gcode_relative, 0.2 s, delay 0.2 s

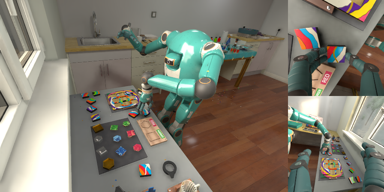R 395 -221 369, 25 96 -13, 92 -19 33, 126, tips 0 -75 146, 12 74 147, -12 74 147. L 426 188 17, 0 0 -100, -94 -34 0, 45, tips 0 32 145, 12 -30 146, -12 -30 147. Base. Camera 766 827 598, -38 -75 -54, -91 42 6

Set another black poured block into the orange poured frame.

T2 G91 G1 X-0.1 Y-0.1 Z2.0 A0.0 B0.0 C0.0 S27.5
T2 M100 (thumb) 0.0 -8.5 -2.0
T2 M100 (index) 0.0 4.9 -0.9
T2 M100 (middle) 0.0 5.5 -1.5
